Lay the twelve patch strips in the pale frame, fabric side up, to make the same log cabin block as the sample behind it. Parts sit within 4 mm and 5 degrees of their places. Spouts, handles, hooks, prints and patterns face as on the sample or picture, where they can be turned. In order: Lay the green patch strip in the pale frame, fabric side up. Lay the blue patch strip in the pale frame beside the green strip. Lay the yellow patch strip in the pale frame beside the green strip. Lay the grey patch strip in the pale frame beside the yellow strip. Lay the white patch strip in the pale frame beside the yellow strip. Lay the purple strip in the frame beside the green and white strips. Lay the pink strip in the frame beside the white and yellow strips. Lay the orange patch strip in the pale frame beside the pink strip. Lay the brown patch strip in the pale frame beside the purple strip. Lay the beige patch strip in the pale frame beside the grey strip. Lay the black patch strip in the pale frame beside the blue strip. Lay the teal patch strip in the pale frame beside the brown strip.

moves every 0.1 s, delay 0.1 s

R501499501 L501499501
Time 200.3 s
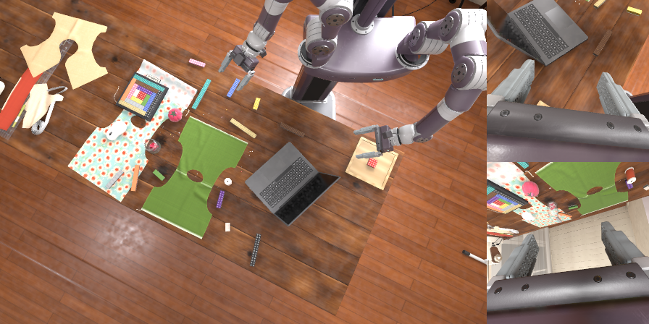C582 R489766368445567450568502427094e544663396 L620787307424565492501514599094e665686337

B496499503
B487496511
B475492522
B463488532
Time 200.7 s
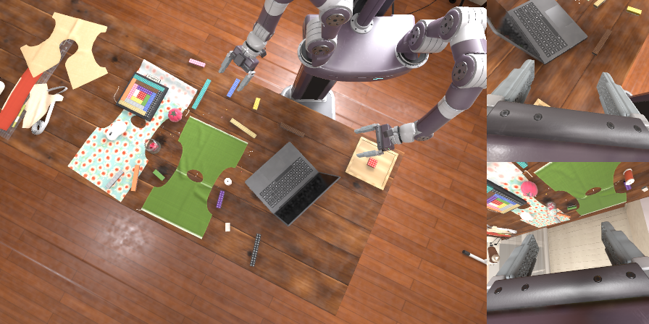C582 R489766368447567449571502429094e542662399 L622788311424565490498513599094e666686344

B452484540
B445482546
B441480549
B441480550
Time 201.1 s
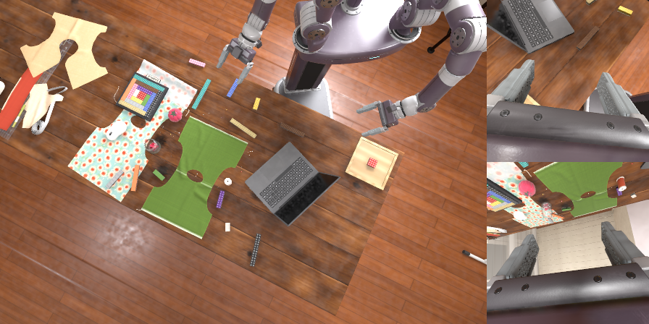C582 R487766376454567442579502439094e536662411 L626787337426564480485514598094e666686374

L500501497 B443480549
R500500498 B448482545
B455485539
B466489530
